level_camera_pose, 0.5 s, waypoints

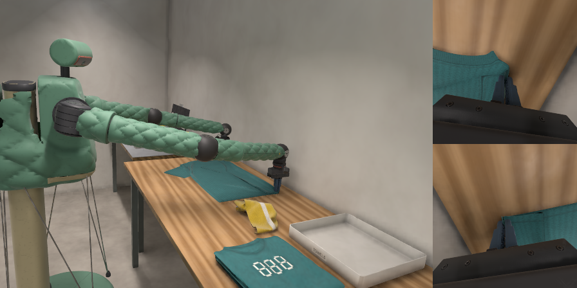R 355 622 1648, 0 100 0, -90 0 -43, 4. L 81 623 2220, 0 100 0, 90 0 43, 5. Base. Camera 644, 1 23 97, 100 -5 0
R589655662500600500410500457004 L520656805500600500590500543005 B500500500

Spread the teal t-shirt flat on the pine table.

R589656662500600500410500457018 L520656805500600500590500543018
